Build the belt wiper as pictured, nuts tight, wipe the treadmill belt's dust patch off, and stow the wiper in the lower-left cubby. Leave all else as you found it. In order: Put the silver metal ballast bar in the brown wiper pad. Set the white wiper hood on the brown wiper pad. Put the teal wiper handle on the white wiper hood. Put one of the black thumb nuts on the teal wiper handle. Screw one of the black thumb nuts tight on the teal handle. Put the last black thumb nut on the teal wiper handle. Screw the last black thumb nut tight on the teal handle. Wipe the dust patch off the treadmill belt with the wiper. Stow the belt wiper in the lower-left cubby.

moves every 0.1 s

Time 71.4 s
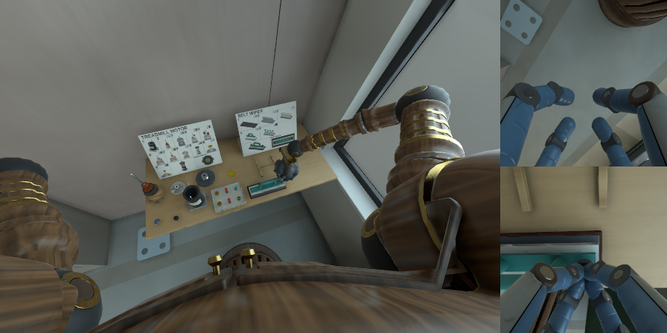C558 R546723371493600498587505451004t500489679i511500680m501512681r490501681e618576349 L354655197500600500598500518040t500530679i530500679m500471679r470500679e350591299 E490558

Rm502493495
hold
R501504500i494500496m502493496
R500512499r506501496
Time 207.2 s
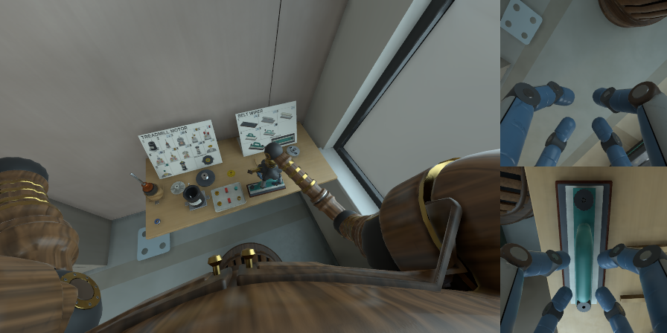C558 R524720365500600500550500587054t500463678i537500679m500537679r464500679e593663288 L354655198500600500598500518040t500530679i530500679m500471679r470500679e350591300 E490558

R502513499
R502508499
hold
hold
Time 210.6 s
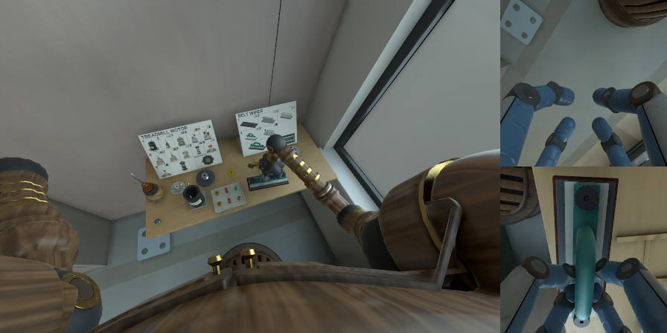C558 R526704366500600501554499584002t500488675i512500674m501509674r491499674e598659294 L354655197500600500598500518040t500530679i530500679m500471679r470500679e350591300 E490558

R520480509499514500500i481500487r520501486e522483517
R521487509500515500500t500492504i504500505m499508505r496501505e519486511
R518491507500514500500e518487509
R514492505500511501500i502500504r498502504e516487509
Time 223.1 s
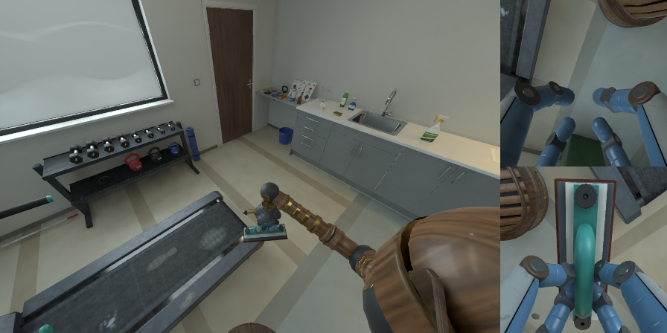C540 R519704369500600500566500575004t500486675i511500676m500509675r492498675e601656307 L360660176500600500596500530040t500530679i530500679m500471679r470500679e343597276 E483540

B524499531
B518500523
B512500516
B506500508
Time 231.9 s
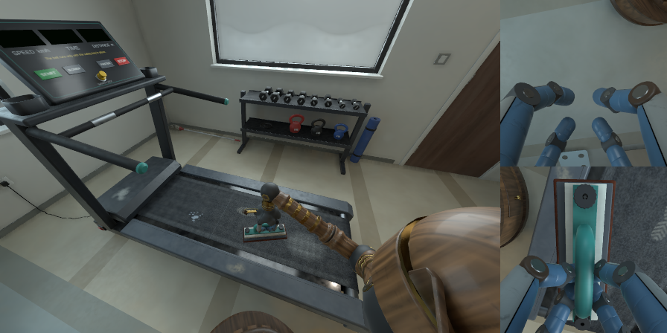C540 R519704370500600500566500575004t500486675i511500676m500509675r492498675e600656309 L360660176500600500596500530040t500530679i530500679m500471679r470500679e343597277 E483540

hold
R508508507502502500500e512490506
R516521515503503500500e518487504
R523529522505504500500i476500482e514494496 L501500500
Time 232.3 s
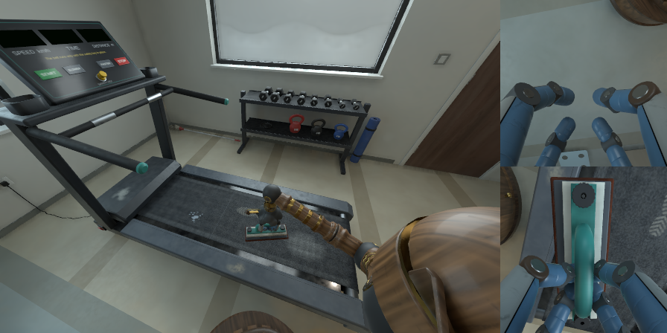C540 R523710374500600503568498573004t500486675i510500676m500509675r492498675e604653310 L360660176500600500596500530040t500530679i530500679m500471679r470500679e343597277 E483540

R526533525506506500500i476500483e508501490
R527535526506506500500t500493504i503500503m500507504r493502504e505503489
R526536525506506500500i500500503e498508485
R526535525507506499500t500494503e495510486
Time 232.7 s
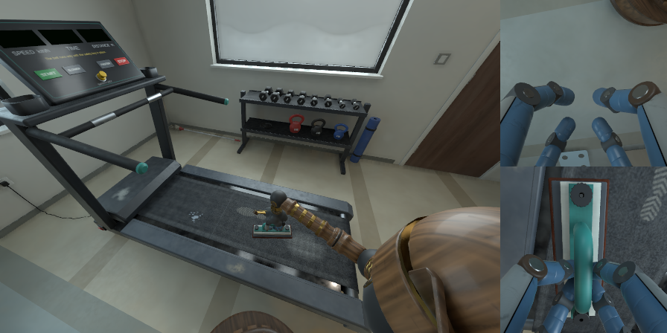C540 R534728386502599510575492566018t500478680i515501681m500516679r485497679e606655305 L360660176500600500596500530040t500530679i530500679m500471679r470500679e343597277 E483540

R526535526507506499500t500507496i490498493m500491495r509502495e496508490
R527535526507505499500t500518490i477498484m499477486r524503485e497505495
R527535526507505500500t500524486i469497477m499469479r532503478e496504497
R526535526507506500500t500520488i472496480m498473482e494504499
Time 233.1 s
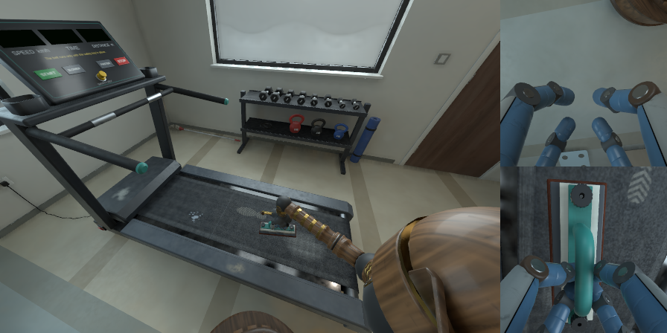C540 R545744398504598519580486558005t500485676i511501677m500510676r492497675e604657302 L360660176500600500596500530040t500530679i530500679m500471679r470500679e343597277 E483540

R526535525507506499500m500476483r523503483e492504501
R526535525507505499500e490503504
R526535526507505499500e489503506
R526534526507506500500i474498482r522503484e487502510
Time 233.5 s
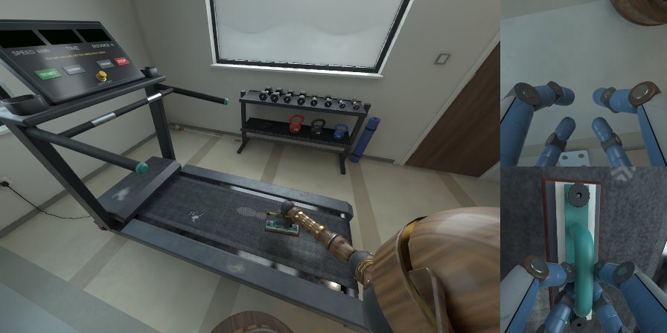C540 R557761410507596526584480550004t500485676i511501677m500509676r492497675e599658305 L359660176500600500596500530040t500530679i530500679m500471679r470500679e343597277 E483540

R524534524507506500500e485501512
R519531519506504499500e484501513
R513528512505502499500e485502512
R508525506e485502511
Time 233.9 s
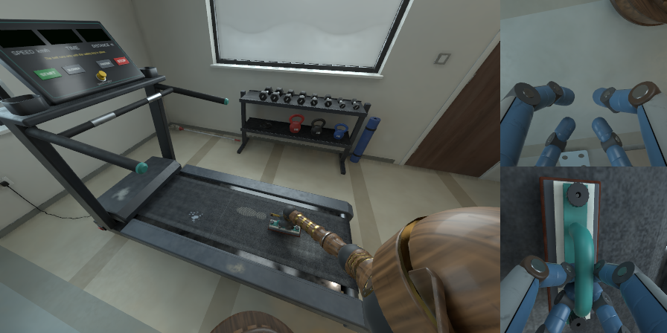C540 R564777417510594531587476544004t500485676i510500677m499509676r492497675e592659311 L360660176500600500596500530040t500530679i530500679m500471679r470500679e343597277 E483540

R504523503e484501511
R501522501502500500500e484501511
R500521499t500515491i475500482e483501512
R500517499e484500511
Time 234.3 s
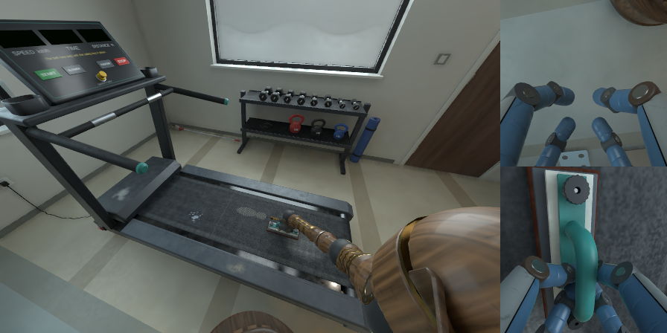C540 R565787418510594533587476543003t500486676i508499676m499509676r492498675e585659315 L360660176500600500596500530040t500530679i530500679m500471679r470500679e343597278 E483540

R500516499t500499503i506501503m501501503r498502504e485500510
R500510500500500500500
R502508499i505500503m501498502r500501503
R502507499t500499503m500493499r502499502
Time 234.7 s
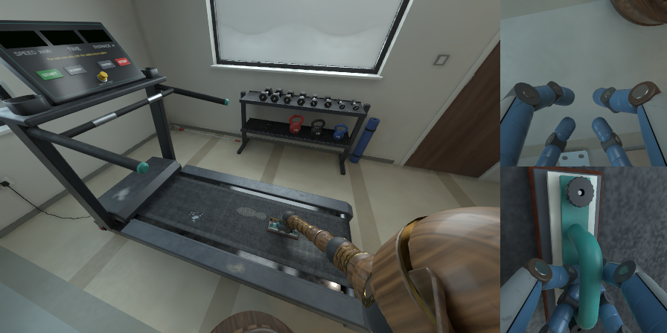C540 R564788419510594533587476543006t500489676i514501679m501514681r492502678e583658318 L360661177500600500596500530040t500530679i530500679m500471679r470500679e344597279 E483540

Rt500500503m499491498
hold
R505507498t500502502
R516505495t500502502
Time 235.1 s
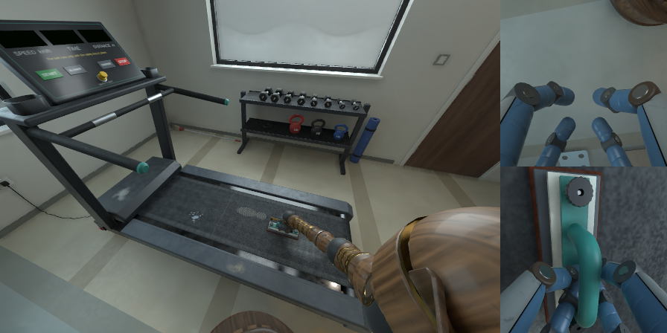C540 R565787419509594533587476543004t500490679i515501679m502514682r492502680e584659317 L360661177500600500596500530040t500530679i530500679m500471679r470500679e344597279 E483540

R531504490t500504501
R543504486t500505497i491499496m498485492r510499495
R551505483t500514491i479500488m498474484r522499486e522501484
R553505483t500521486i469500480m498464475r532499477e522499485
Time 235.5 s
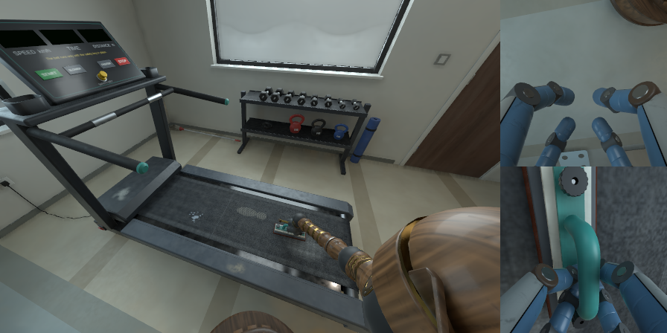C540 R581787414509594533587476543001t500490679i512500678m502511681r492501680e592660309 L360660177500600500596500530040t500530679i530500679m500471679r470500679e344597278 E483540

R553504483t500523485i469500478m498459476r537499477e521499486
R553504483t500522485r537499478e519498487
R553504482i471501479e518498488
R554505482m495459473e517496490
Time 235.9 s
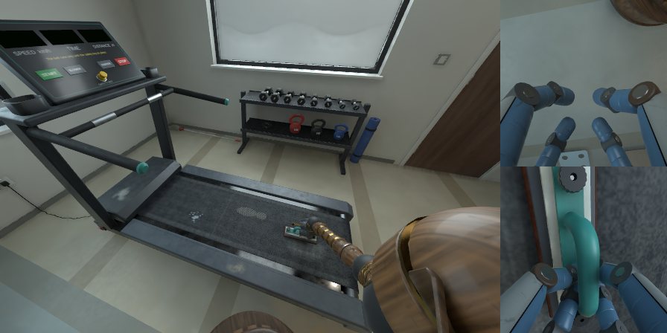C540 R601787408508594533588477543003t500489680i510498678m506511684r495499681e601659302 L360660177500600500596500530040t500530679i530500679m500471679r470500679e344597278 E483540

R554505483r535500476e516495492
R555505482e515496494
R553505482e514496495
R554505482e513495498
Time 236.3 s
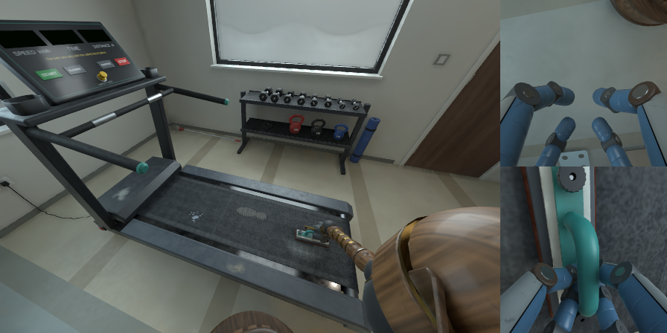C540 R621787402508594533588478543003t500489680i510498678m506511684r495500681e609657298 L360661177500600500596500530040t500530679i530500679m500471679r470500679e344597278 E483540

R554505482e512495499
R552505478e512496497
R547505474e513497491
R527505466e518498478
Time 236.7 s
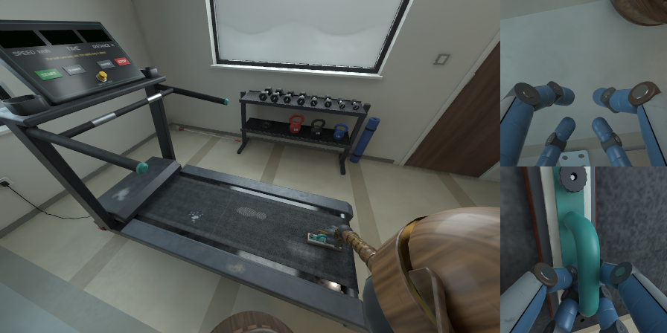C540 R639787393508594533588477542003t500489680i510498678m506511684r495500681e615654294 L359660177500600500596500530040t500530679i530500679m500471679r470500679e344597278 E483540

R506505459e522496465
R483505466e512502469
R463505482e497510479
R451506497e487513491
